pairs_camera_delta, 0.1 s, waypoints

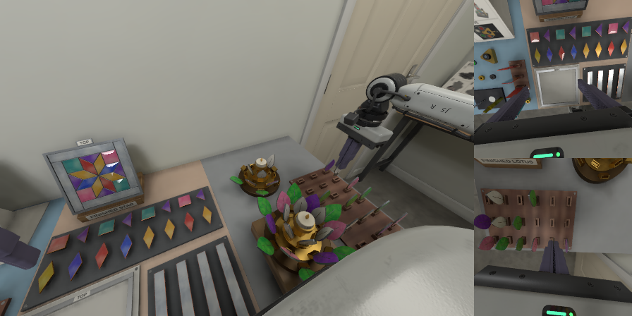R 370 23 559, 1 76 65, -29 -62 73, 2. L -366 164 205, 0 75 66, 90 -29 34, 128. Base. Camera 478, 0 -75 -66

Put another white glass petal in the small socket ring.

R: position x=-60 y=-13 z=-21 rotation rx=-4.0 ry=+28.0 rz=+25.1 grip=-2 | L: position x=+0 y=+0 z=+0 | base forward=+0 left=+0 turn_left=+0.0
